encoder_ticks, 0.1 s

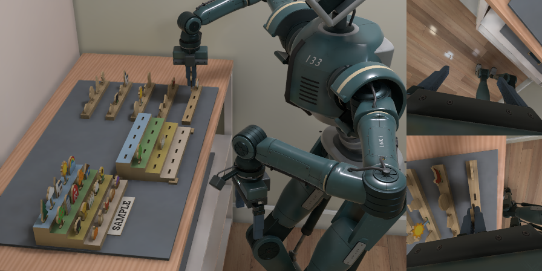R joints 68 104 -81 116 89 -77 121, 290 -493 92, 0 -1 -100, -95 32 0, 4. L joints 79 69 -79 124 -93 93 -126, 368 282 130, 0 0 -100, 0 -100 0, 110. Torso joints 370. Base. Camera 799 1442 1129, -23 -82 -53, -96 29 -2
2823,3228,1129,3364,3060,1171,3429,4,2946,2838,1152,3455,993,3105,613,110,370,0,0,2048

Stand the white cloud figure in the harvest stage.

2839,3144,1197,3368,3067,1085,3262,0,2946,2837,1152,3454,993,3105,612,110,370,0,0,2048
